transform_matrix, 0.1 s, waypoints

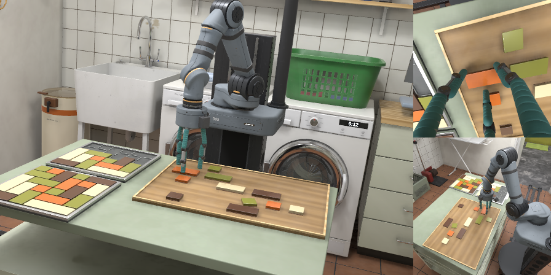R 435 -30 34, 0 0 -100, -53 85 0, 71. Camera 1891 456 573, -92 -27 -27, -31 95 9
matrix: -0.847 -0.531 0.004 0.435 -0.531 0.847 0.003 -0.030 -0.005 0.000 -1.000 0.034; gripper: 0.071

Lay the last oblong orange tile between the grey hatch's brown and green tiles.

matrix: -0.847 -0.531 0.006 0.435 -0.531 0.847 0.003 -0.030 -0.006 -0.001 -1.000 0.030; gripper: 0.031
